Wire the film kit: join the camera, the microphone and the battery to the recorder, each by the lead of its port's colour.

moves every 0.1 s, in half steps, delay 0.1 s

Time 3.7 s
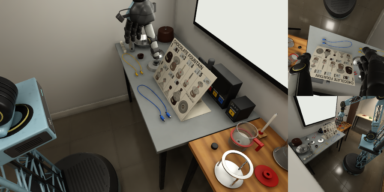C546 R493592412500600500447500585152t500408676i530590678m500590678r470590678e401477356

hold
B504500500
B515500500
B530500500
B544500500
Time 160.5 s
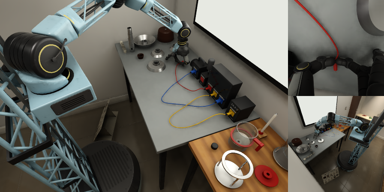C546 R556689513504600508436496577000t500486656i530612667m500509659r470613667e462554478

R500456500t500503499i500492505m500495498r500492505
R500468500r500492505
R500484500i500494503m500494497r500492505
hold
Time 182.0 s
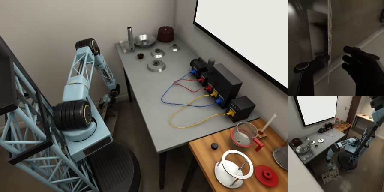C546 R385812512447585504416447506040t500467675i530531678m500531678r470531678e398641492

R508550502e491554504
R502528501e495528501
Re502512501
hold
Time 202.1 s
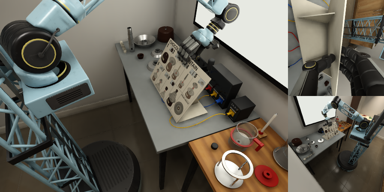C546 R546631438436573478431432476002t500486675i530512678m500512678r470512677e493518445

Rt500488500i500511500m500511500r500510500
Rt500488500i500512500m500512500r500512500
R500500500t500488500i500512500m500511500r500512500
Rt500490500i500509500m500510500r500510500
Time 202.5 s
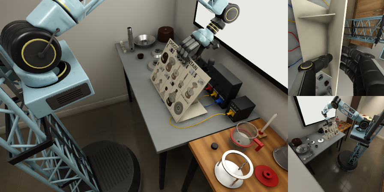C546 R546631438436573478431432476027t500474676i530525678m500524678r470524678e493518445

Rm500506500
hold
R502496501
R508482502501500494500t500495500i500504500m500504500r500504500
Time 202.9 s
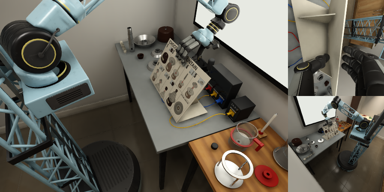C546 R547630438436573478431432476039t500468676i530530678m500530678r470530678e493518445

R518464506504500486500t500492500i500508500m500508500r500507500
R526440508508502479500t500490500i500511500m500511500r500510500
R529422510509502473500t500489500i500512500m500512500r500512500
R518406506510500471500t500491500i500509500m500509500e433418508
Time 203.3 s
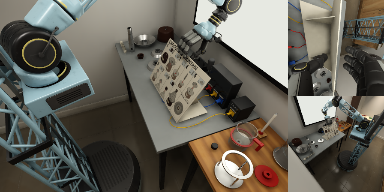C546 R552620440446582482422443474058t500459676i530540678m500540678r470540678e488507444

R497398501510500471500t500499500i500501500m500501500r500501500e415410511
R461412496508502474500t500498500i500501500m500501500r500501500
R430432490505504480500t500496500i500503500m500503500r500504500
R407456486504506486500t500492500i500508500m500508500r500508500
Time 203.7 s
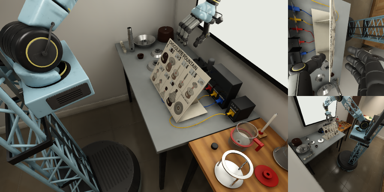C546 R546603439461591488413459472066t500455676i530544678m500544678r470544678e469488444

R396468488502506489500t500489500i500511500m500510500r500511500
R394474488502508489500t500488500i500512500m500512500r500512500
R395474486502508489500t500487500i500512500m500512500r500512500
R396474484502506492500t500487500i500512500m500512500r500512500
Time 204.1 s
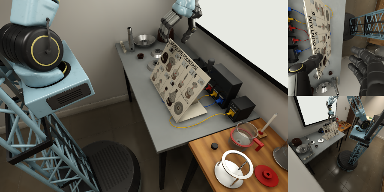C546 R525597437469595492408468476091t500442676i530557678m500557678r470557678e448470439

R404478486501506494500t500487500i500512500m500512500r500512500
R420482491501506494500t500487500i500511500m500512500r500511500
R439486493499504495500t500487500i500511500m500511500r500511500
R466492494499502497500t500487500i500511500m500511500r500511500
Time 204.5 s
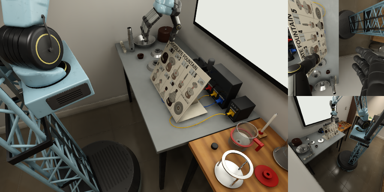C546 R509593434474596495406474479120t500428676i530571678m500571679r470571678e433459430

R489498498t500487500i500512500m500511500r500512500
Rt500488500i500512500m500511500r500512500
Rt500488500i500511500m500511500r500510501
Rt500494501i500508500m500509500r500508500
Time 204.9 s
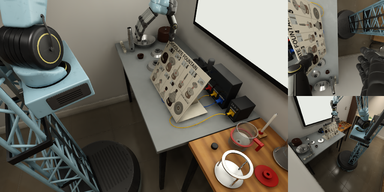C546 R507593434474597495406474480149t500413676i530586678m500586679r470586678e431458429

Rt500494500
hold
hold
hold
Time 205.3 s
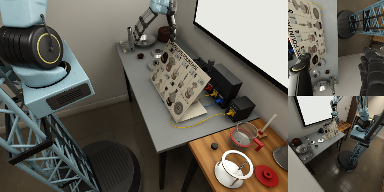C546 R507593434474596495406474479152t500407676i530590678m500591678r470590678e432458430

hold
hold
hold
hold
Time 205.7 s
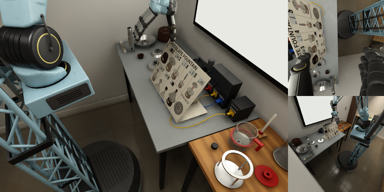C546 R507593434474596495406474479152t500407676i530590678m500591679r470590678e432458430

hold
hold
hold
hold
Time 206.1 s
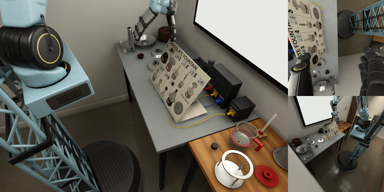C546 R507593434474596495406474479152t500407676i530590678m500591679r470590678e432458430

done
